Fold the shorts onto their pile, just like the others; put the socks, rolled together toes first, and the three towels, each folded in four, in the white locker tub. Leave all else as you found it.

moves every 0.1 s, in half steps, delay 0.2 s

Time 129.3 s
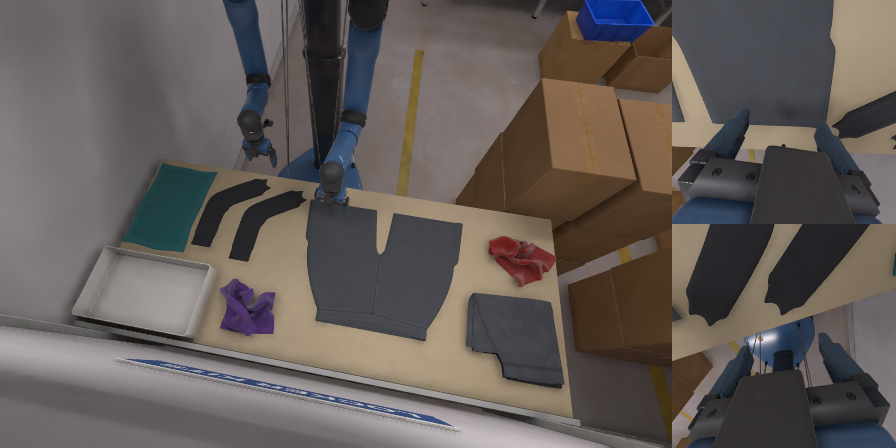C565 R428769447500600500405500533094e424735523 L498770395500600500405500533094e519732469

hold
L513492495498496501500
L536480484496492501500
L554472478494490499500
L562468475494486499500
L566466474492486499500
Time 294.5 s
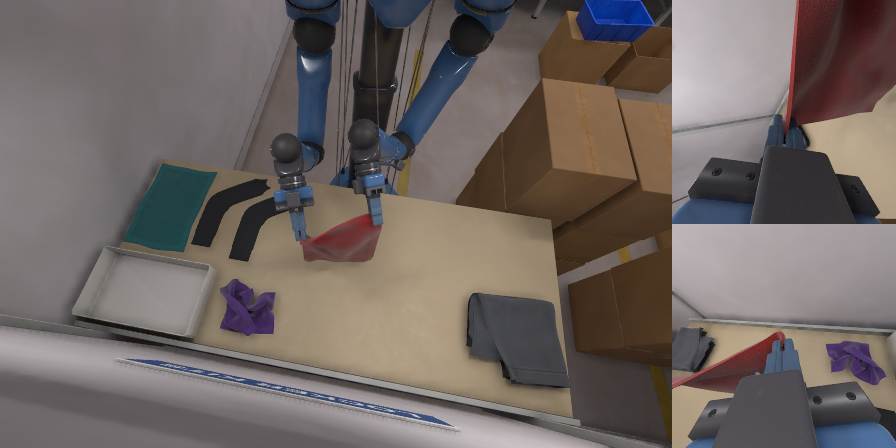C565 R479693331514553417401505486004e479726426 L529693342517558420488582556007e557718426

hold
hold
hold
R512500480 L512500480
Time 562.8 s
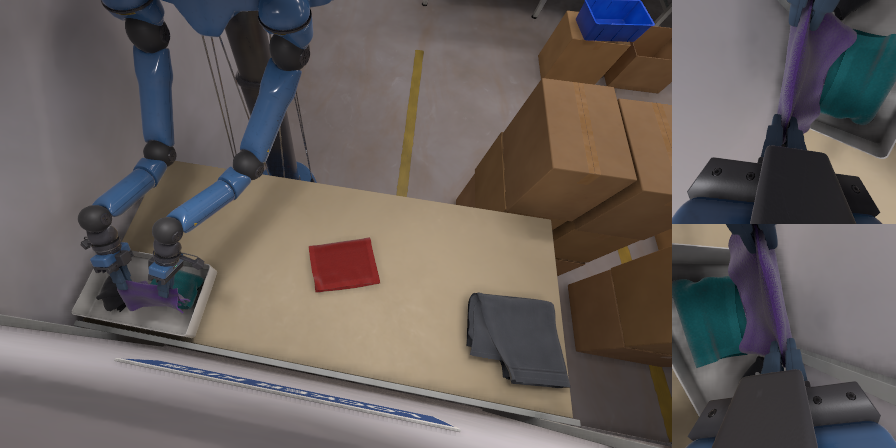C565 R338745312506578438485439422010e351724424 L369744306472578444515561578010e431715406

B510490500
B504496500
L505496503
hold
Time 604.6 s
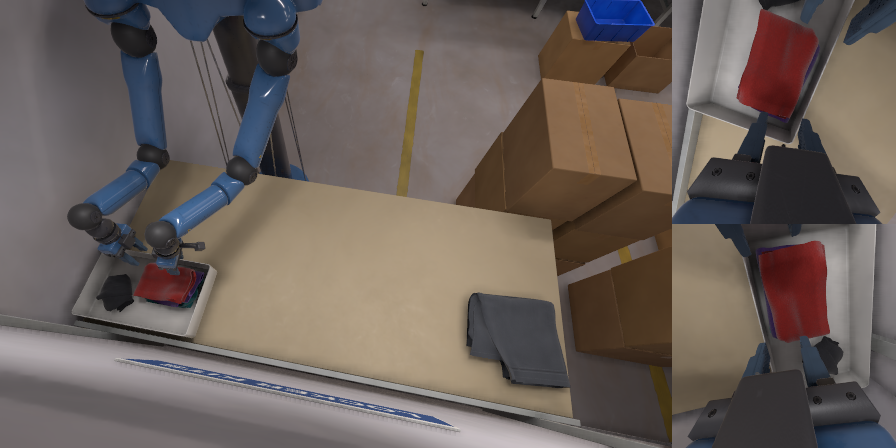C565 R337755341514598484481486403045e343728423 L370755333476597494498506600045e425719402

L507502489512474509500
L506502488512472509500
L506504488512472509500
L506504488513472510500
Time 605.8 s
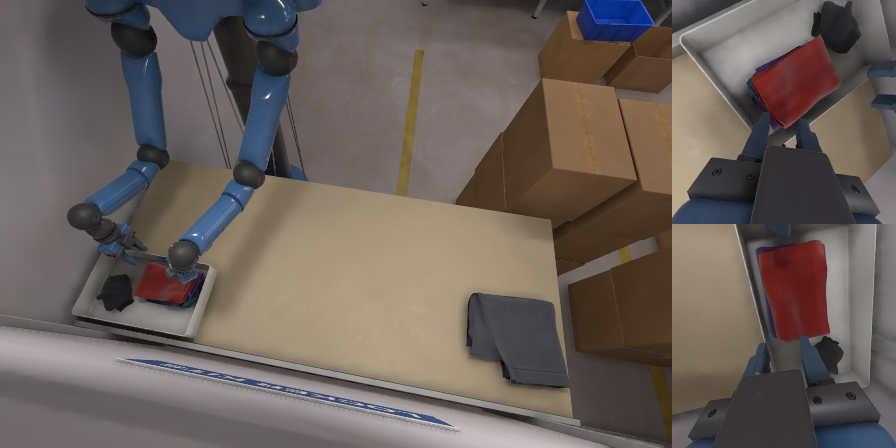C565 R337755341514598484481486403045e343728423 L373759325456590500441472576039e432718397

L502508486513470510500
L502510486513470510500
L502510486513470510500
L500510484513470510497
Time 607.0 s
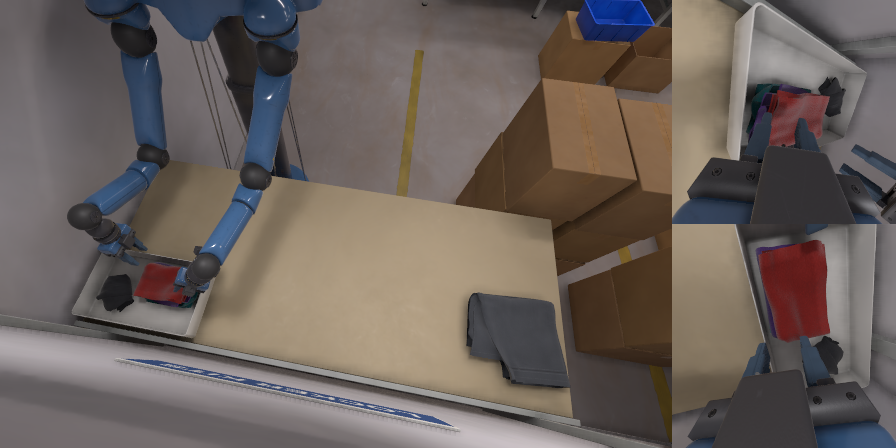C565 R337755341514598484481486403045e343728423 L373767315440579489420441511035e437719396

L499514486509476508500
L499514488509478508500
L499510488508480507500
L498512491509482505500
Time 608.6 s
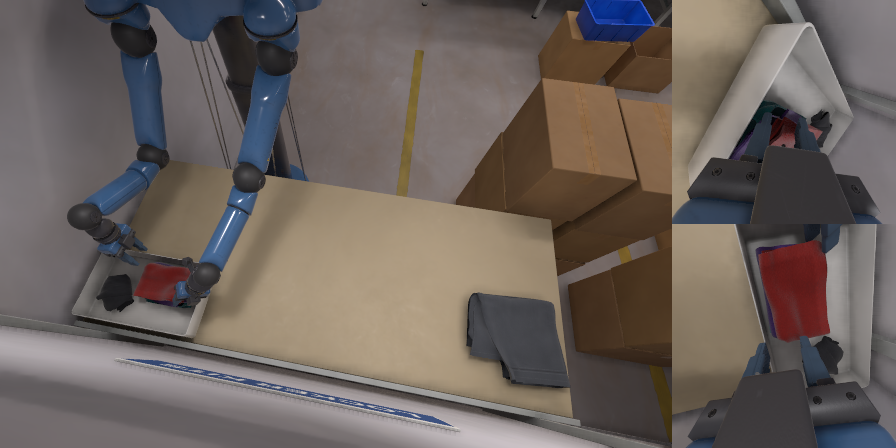C565 R337755341514598484481486403045e343728423 L368778308439577481427436477035e433712391

L498502501500500497509
L500500500500500500500
L500498500
hold
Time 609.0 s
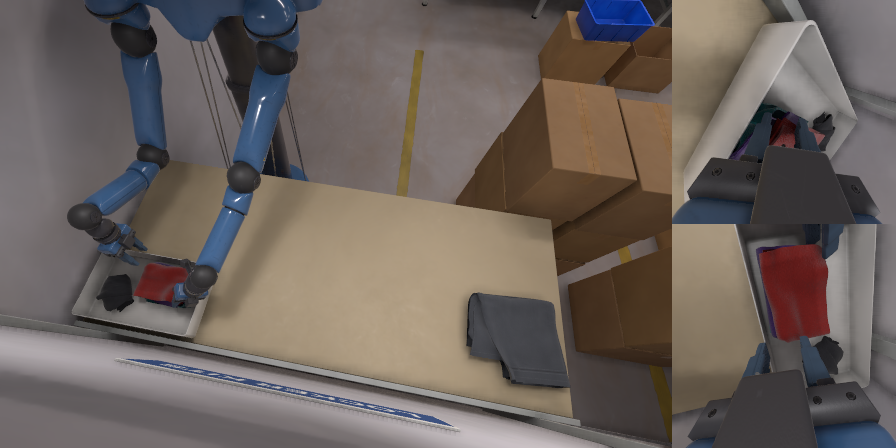C565 R337755341514598484481487403045e343728423 L367779307440578481426437477035e431707388

hold
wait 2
L498498501500500500496
L496498501
L493498501
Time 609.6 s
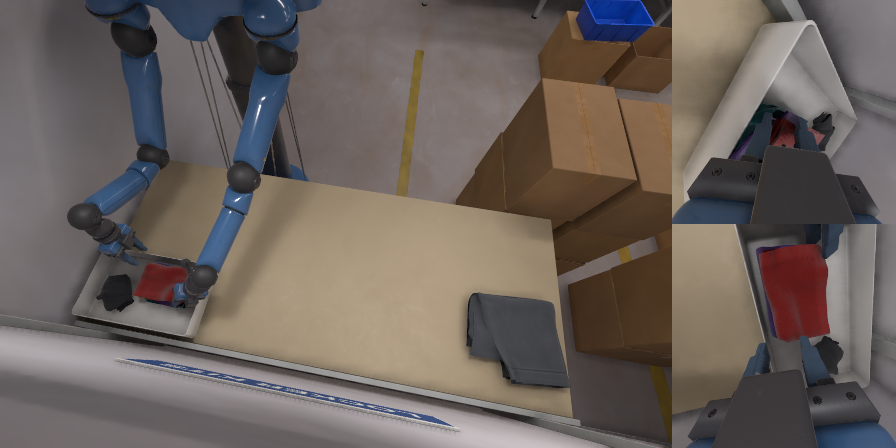C565 R337755341514598484481487403045e343728423 L367779307440578481426437477034e431707388

L492498499
L493498501500500500496
L493498501
L496498501500500500496
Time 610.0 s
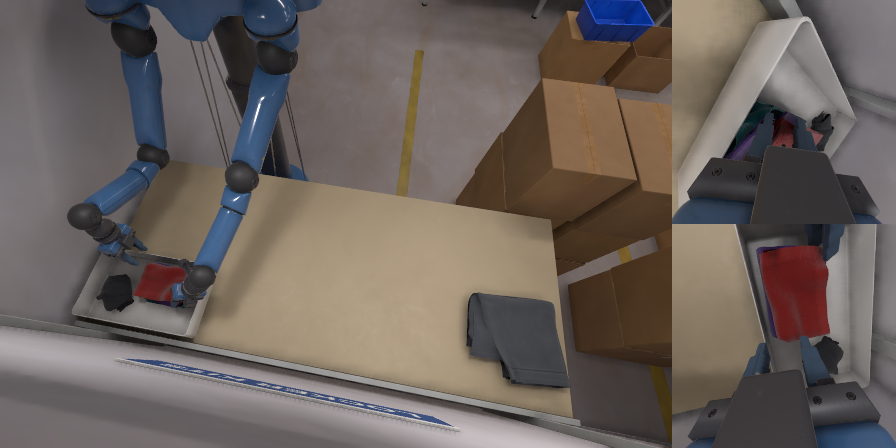C565 R337755341514598484481486403045e343728423 L366779307440578481426437477026e430706387

hold
L500500500500500500496
hold
L500498500500500500496
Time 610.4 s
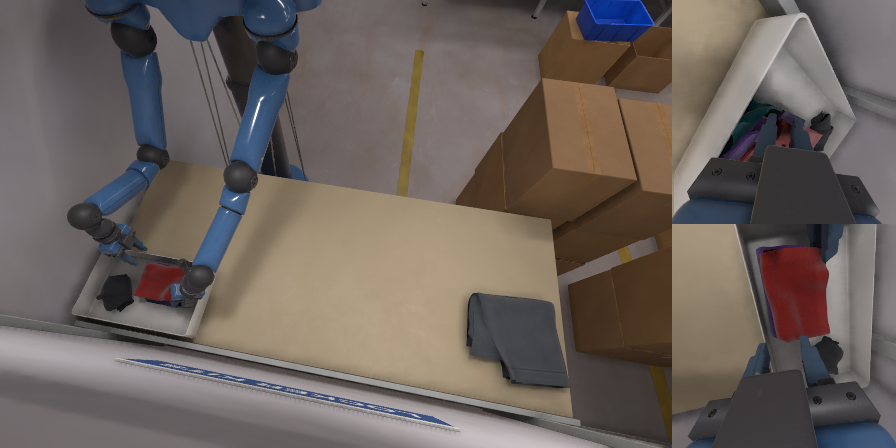C565 R337755341514598484481486403045e343728423 L365779307440578481426437477019e430705387

hold
L501500502500500500496
hold
L500500500500500500497
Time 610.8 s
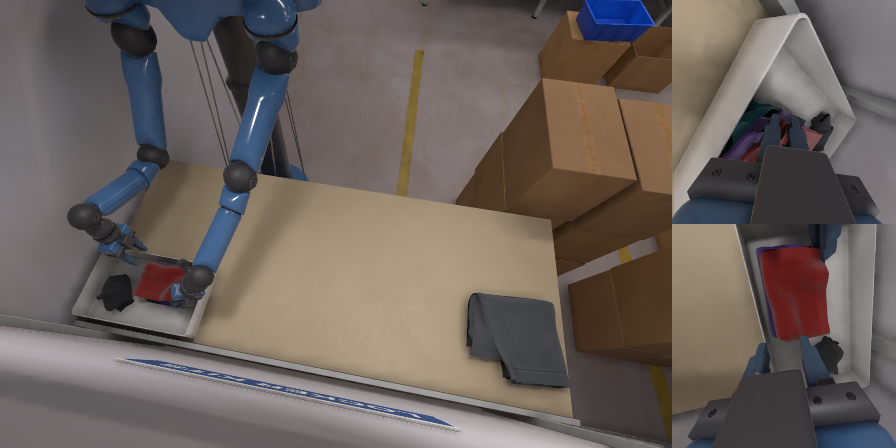C565 R337755341514598484481487403045e343728423 L365779307440578481426437477011e430704387

hold
L500498500500500500497
hold
hold
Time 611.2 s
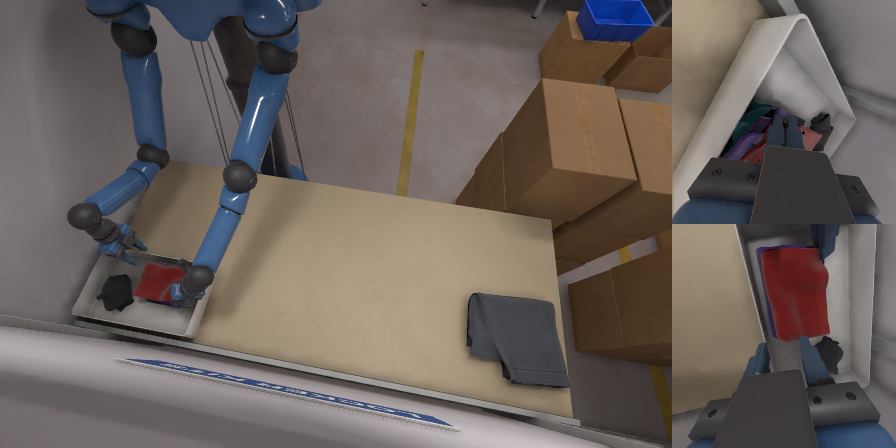C565 R337755341514598484481486403045e343728423 L365779307440578481426437477005e430704386

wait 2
L500490500500500500505
L500482497
L500478497
L501474494
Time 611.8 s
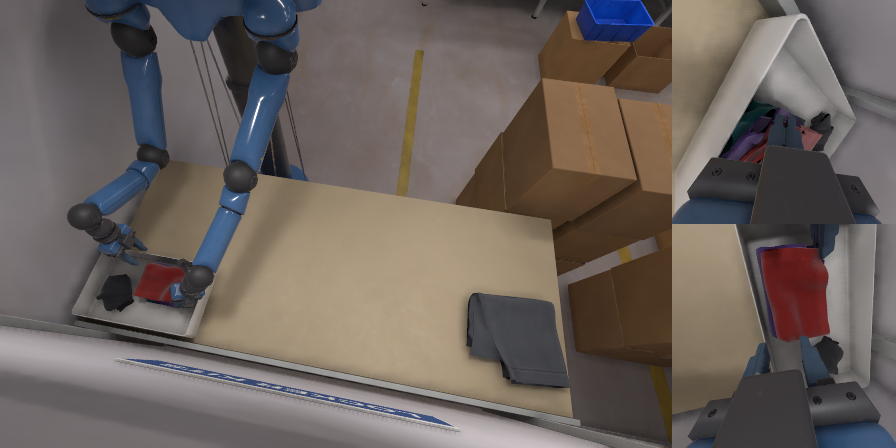C565 R337755341514598484481487403045e343728423 L365778307440578481426437476005e430705387

L501474494
L501474494
L500478497
L500480497
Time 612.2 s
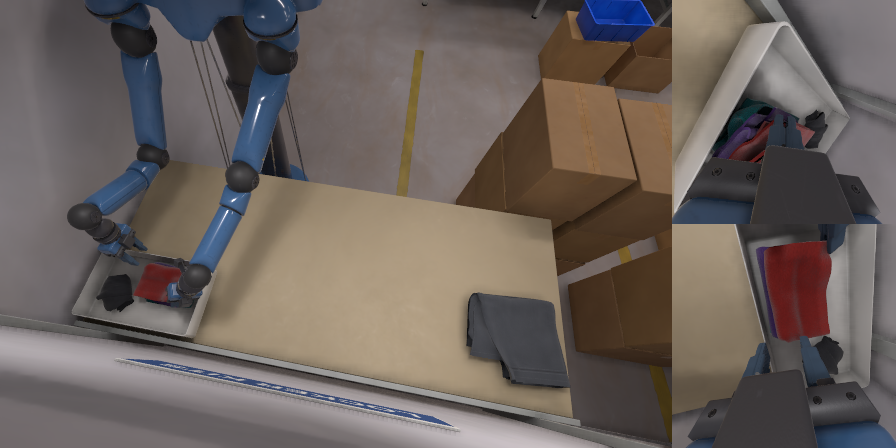C565 R337755341514598484481486403045e343728423 L365773306440578481426437477005e430707388

hold
hold
L500498500
hold
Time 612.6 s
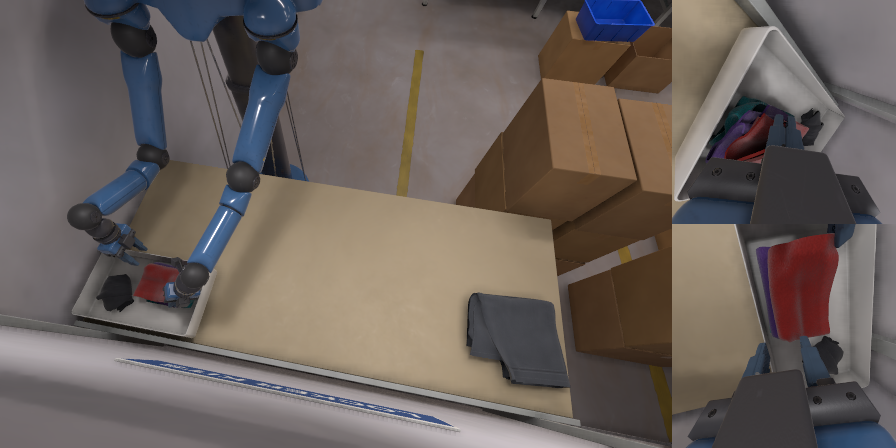C565 R337755341514598484481486403045e343728423 L365769305440578481426437477005e431707388

hold
hold
L498508501498500504500
L498518501496502508500
L500524500497502510500
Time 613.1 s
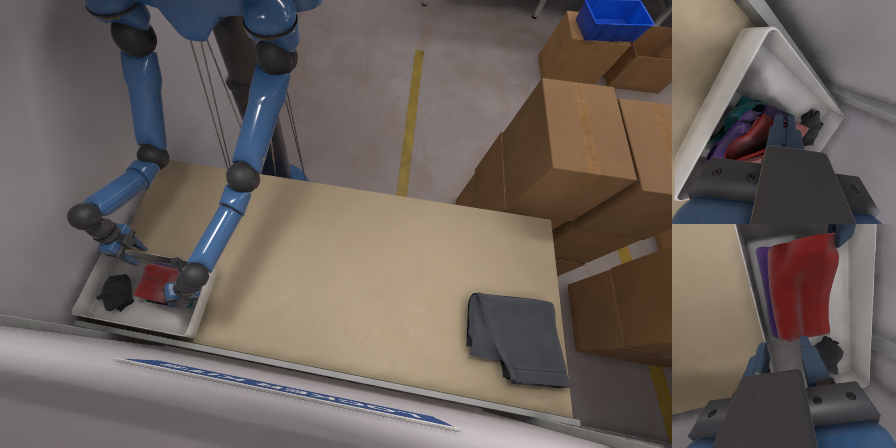C565 R337755341514598484481486403045e343728423 L365769305440578481426437477005e431707388

L500524500497502510500
L498524501497502510500
L498522501498500507510
L500510500498500504500
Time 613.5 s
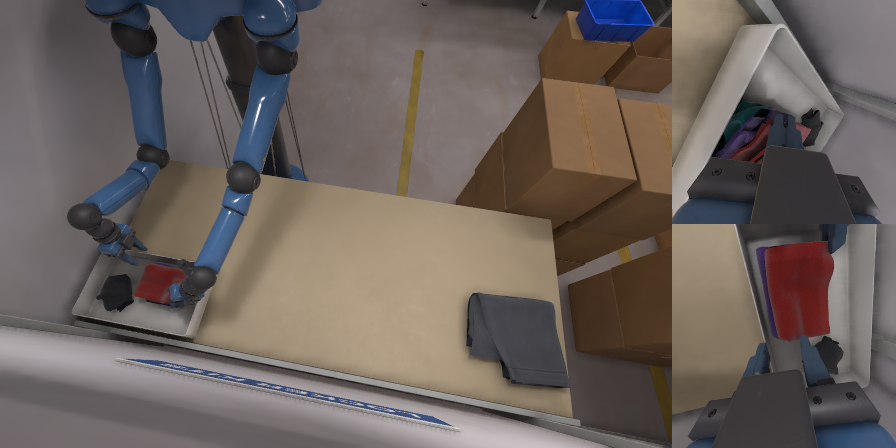C565 R337755341514598484481486403045e343728423 L365775305434573481430431479005e432706387

hold
hold
hold
hold
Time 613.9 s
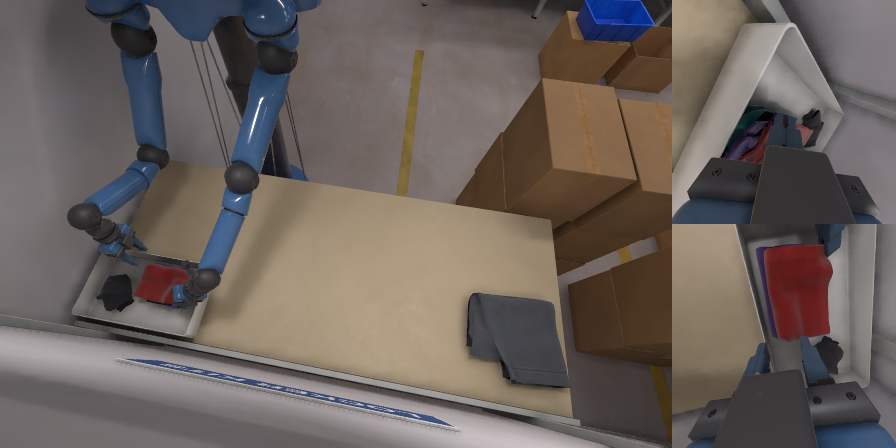C565 R337755341514598484481486403045e343728423 L365777305432571480432429480010e431703385

L500500500500500500497
hold
L500498500500500500496
L500498500500500500509
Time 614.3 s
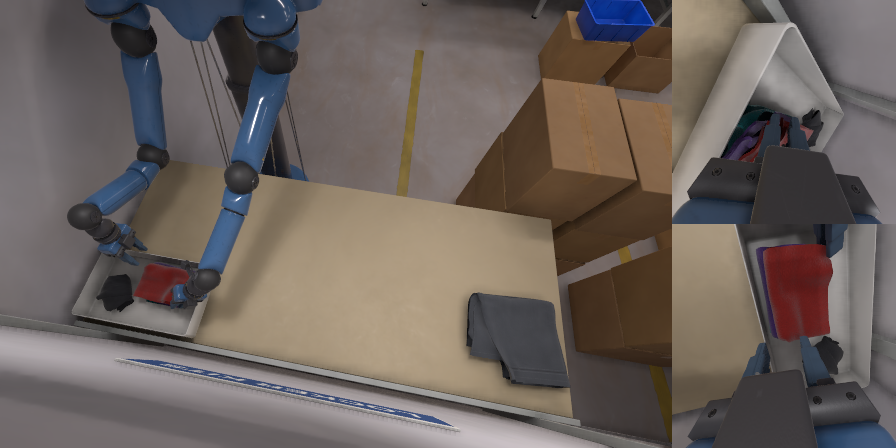C565 R337755341514598484481487403045e343728423 L364777305432571480432429480015e431702385

L501500502500500500510
L501500502500500500503
L500500500500500500513
L500494500
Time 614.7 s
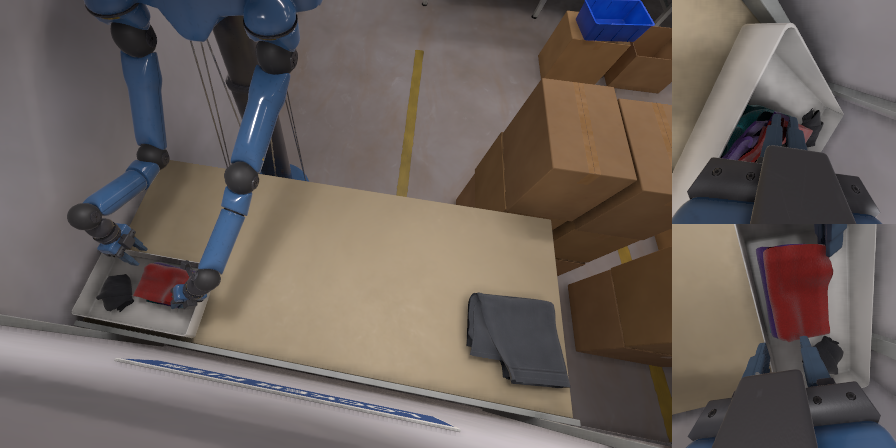C565 R337755341514598484481486403045e343728423 L365777305432571480432429480017e431703385

L504492502500500500507
L508492507500500503500
L509490508498502507508
L511492511496502508500
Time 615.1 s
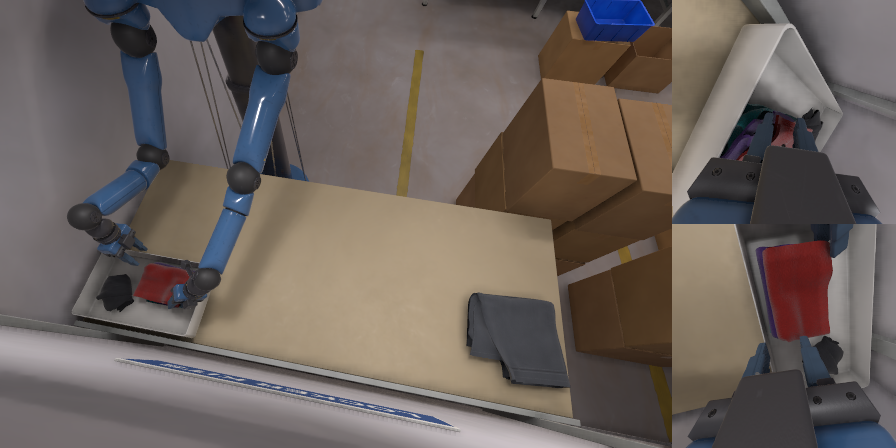C565 R337755341514598484481487403045e343728423 L365776305432571480432429480031e432705386

L511492511498502507507
L511492511499502508500
L509490508498500507500
L505496506498500504500
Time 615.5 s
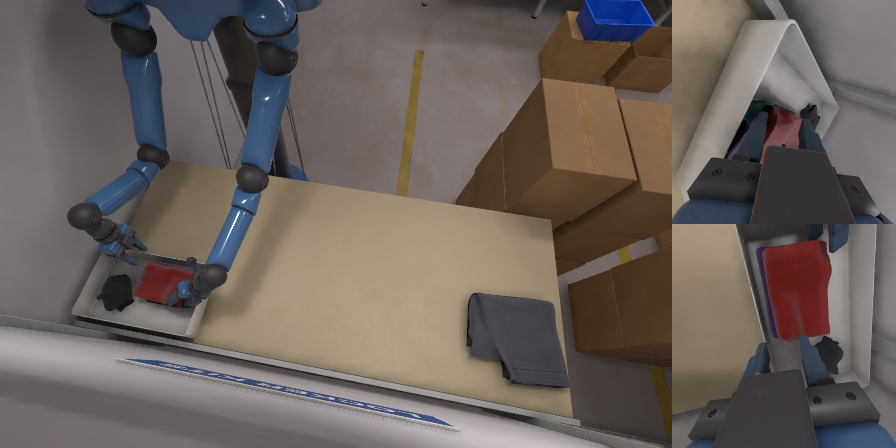C565 R337755341514598484481487403045e343728423 L367774308428566480436425482046e436714392

hold
hold
hold
hold
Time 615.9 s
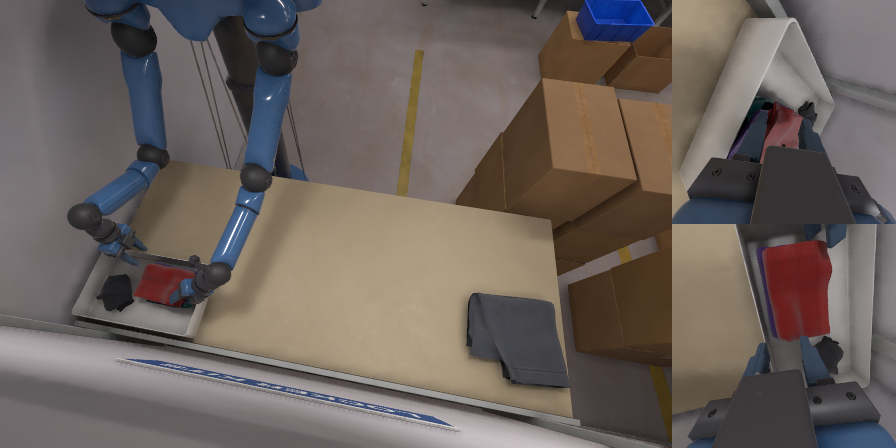C565 R337755341514598484481486403045e343728423 L368773309426564479438423483046e438717394

L500500500502498496500
L497502500504496489500
L496504498505494486500
L496508498503492485500
L493510498503492488500
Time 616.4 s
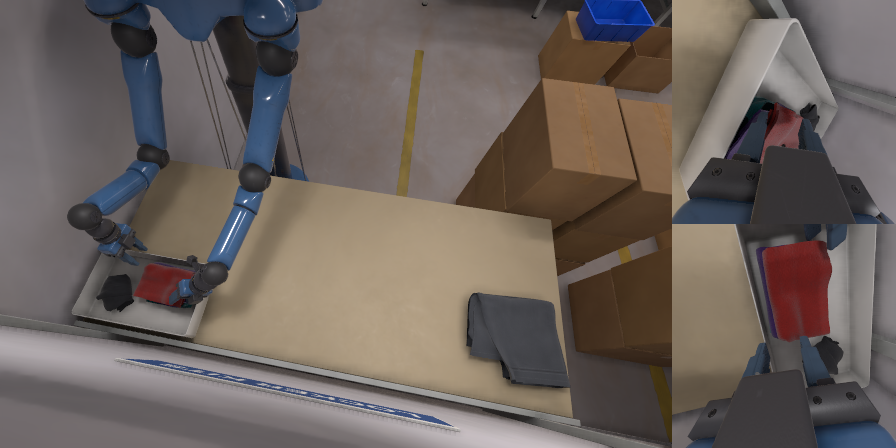C565 R337755341514598484481486403045e343728423 L368774308430568479435427480046e437717394

L490510497502496493500
L489512496502498496500
L488516494
L485516494
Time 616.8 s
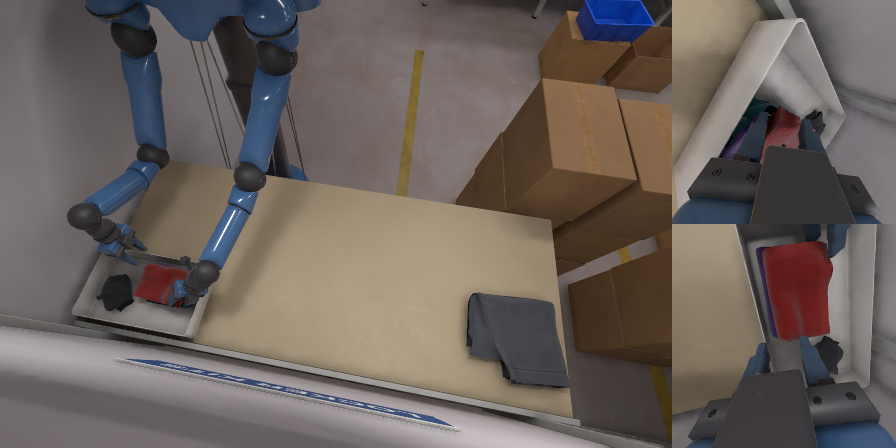C565 R337755341514598484481486403045e343728423 L366776308436574478430433476046e434715393

L488514497
L494508499
hold
L500498500
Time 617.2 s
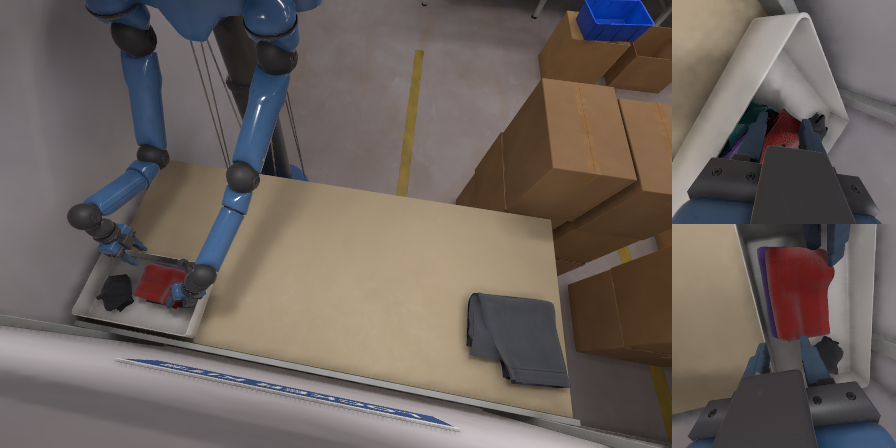C565 R337755341514598484481486403045e343728423 L364780307437574478430433475046e431707388

hold
L500500500500500500496
L501500502
L504500502
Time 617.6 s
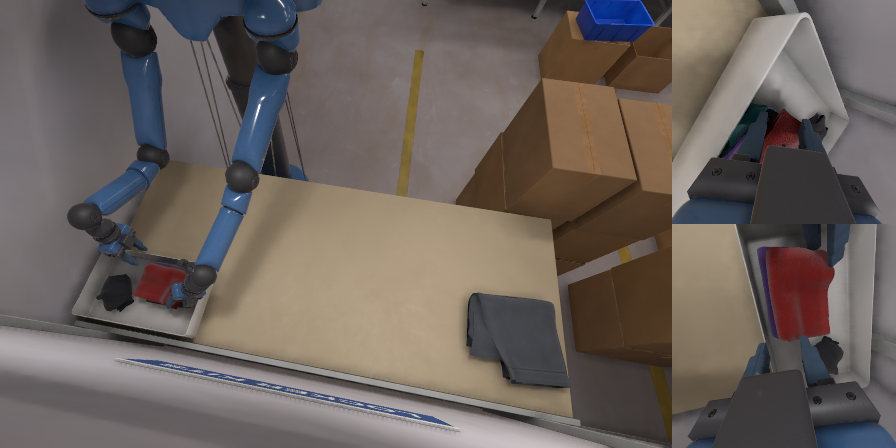C565 R337755341514598484481486403045e343728423 L364780307437574478430433475046e430707388

L507502505
L505500503500500500496
L505500503500500500496
L505500503500500500496
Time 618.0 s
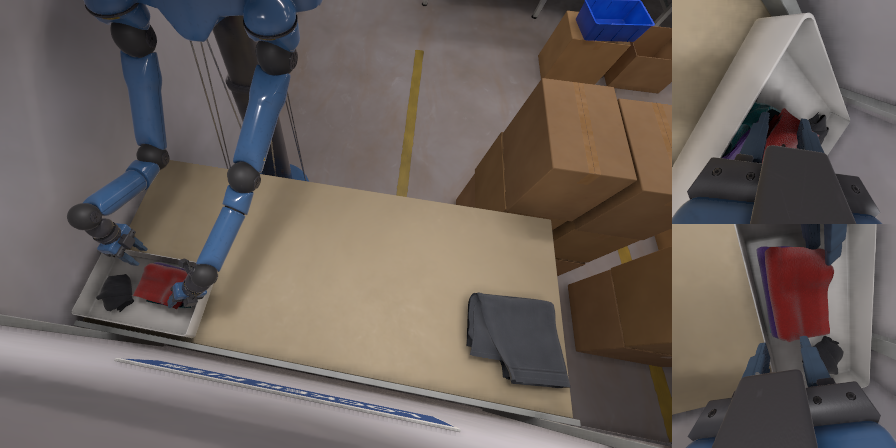C565 R337755341514598484481487403045e343728423 L365780307437574478430433475040e431709389

L505500503500500500496
L504500502500500500496
L503500500500500500496
L501500502500500500496
